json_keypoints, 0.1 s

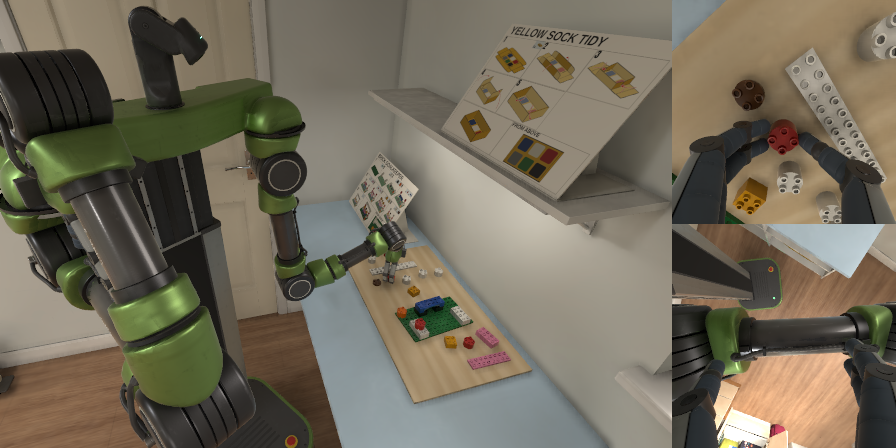R 248 -232 1394, 0 0 -100, 100 0 0, 126, tips 0 -75 146, 12 74 147, -12 74 147. L 220 618 811, 0 0 -100, -29 96 0, 30, tips 0 24 145, 12 -23 147, -12 -23 146. Base. Camera 726 -324 1699, -54 65 -54, 76 65 2
{"right": {"points": [248.0, -232.2, 1514.3, 174.8, -232.3, 1394.5, 320.9, -232.3, 1394.2], "thumb": [0.0, -74.8, 145.6], "index": [11.5, 73.6, 146.7], "middle": [-11.5, 73.6, 146.7]}, "left": {"points": [219.5, 617.9, 930.9, 212.1, 642.0, 810.9, 226.9, 594.0, 810.9], "thumb": [0.0, 24.1, 145.3], "index": [11.5, -23.2, 146.6], "middle": [-11.5, -23.3, 146.4]}, "base": [0.0, 0.0, 0.000]}

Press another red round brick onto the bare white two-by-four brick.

{"right": {"points": [247.8, -232.2, 1514.3, 174.7, -232.3, 1394.4, 320.8, -232.3, 1394.3]}, "left": {"points": [219.8, 617.6, 932.2, 213.7, 637.6, 812.2, 226.0, 597.7, 812.2], "thumb": [0.0, 19.1, 145.3], "index": [11.5, -18.2, 146.6], "middle": [-11.5, -19.3, 146.4]}}
